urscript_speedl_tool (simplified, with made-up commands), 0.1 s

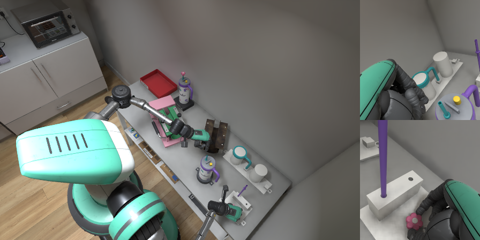R 313 1235 281, 14 93 33, 92 0 -39, 14, tips 15 25 124, 15 65 125, 7 44 68, -10 40 61, -21 40 55. L 146 967 512, 28 94 -20, -96 24 -17, 0, tips 21 -44 80, 18 -48 125, 6 -43 74, -10 -40 66, -22 -39 60. Base. Camera 1265, 1 81 59, 100 -1 0

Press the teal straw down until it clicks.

right: speedl(in_tool([0.007, 0.001, -0.017, 0.00, 0.00, 0.00]), a=5)
right: rq_move(255)
right: set_thumb([0.004, 0.012, 0.000])
right: set_index([0.003, -0.012, 0.002])
right: set_middle([0.000, 0.000, 0.000])
right: set_ring([0.000, 0.000, 0.000])
right: set_little([0.000, 0.000, 0.000])
left: speedl(in_tool([0.008, 0.003, 0.014, 0.00, 0.00, 0.00]), a=5)
left: rq_move(255)
left: set_thumb([0.000, 0.000, 0.000])
left: set_index([0.000, 0.000, 0.000])
left: set_middle([0.000, 0.000, 0.000])
left: set_ring([0.000, 0.000, 0.000])
left: set_little([0.000, 0.000, 0.000])
set_base([0.000, 0.000, 0.00])
